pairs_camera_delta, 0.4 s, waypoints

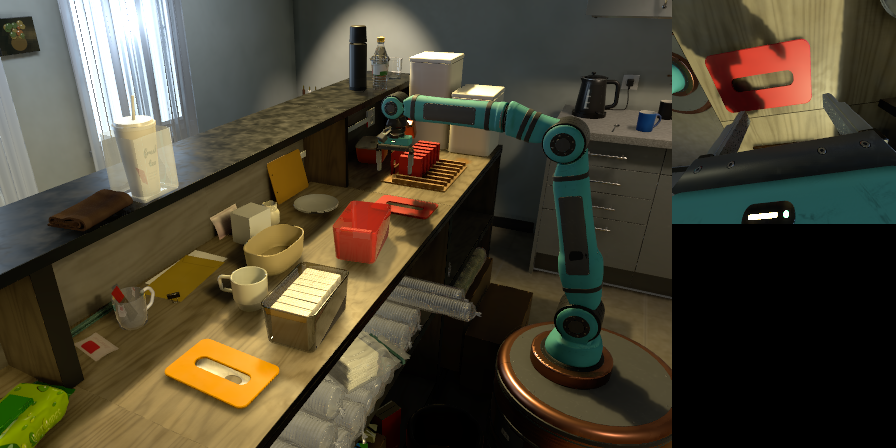R 208 -197 1887, 2 91 42, -92 -15 37, 102. Base. Camera 774, -2 -90 -43

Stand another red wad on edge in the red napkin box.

position x=+58 y=-67 z=+142 rotation rx=+0.4 ry=+2.2 rz=+1.0 | base forward=+0 left=+0 turn_left=+0.0
